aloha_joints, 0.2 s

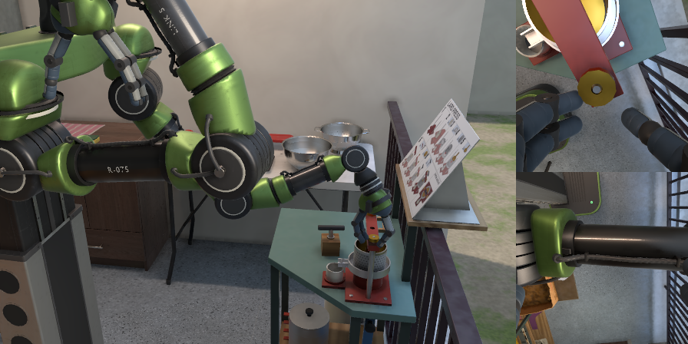R joints 6 91 122 4 108 -3, 234 -246 1569, 0 0 -100, 100 0 0, 126, tips 0 -75 146, 12 74 147, -12 74 147. L joints 13 33 81 26 -82 142, 692 316 1025, 0 0 -100, 88 -48 0, 32, tips 0 25 145, 12 -24 147, -12 -23 147. Torso joints 699. Base. Camera 631 -930 1762, -19 90 -40, 98 20 -1
[0.235, 0.569, 1.415, 0.452, -1.438, 2.471, 0.25, 0.000, 0.025, 0.145, 0.012, -0.024, 0.147, -0.012, -0.023, 0.147, 0.106, 1.584, 2.124, 0.071, 1.881, -0.059, 1.00, 0.000, -0.075, 0.146, 0.012, 0.074, 0.147, -0.012, 0.074, 0.147, 0.699, 0.000, 0.000, 0.000]

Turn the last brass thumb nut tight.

[0.287, 0.669, 1.239, 0.485, -1.393, 2.394, 0.25, 0.000, 0.024, 0.146, 0.012, -0.024, 0.147, -0.012, -0.023, 0.147, 0.101, 1.579, 2.119, 0.069, 1.888, -0.056, 1.00, 0.000, -0.075, 0.146, 0.012, 0.074, 0.147, -0.012, 0.074, 0.147, 0.699, 0.000, 0.000, 0.000]
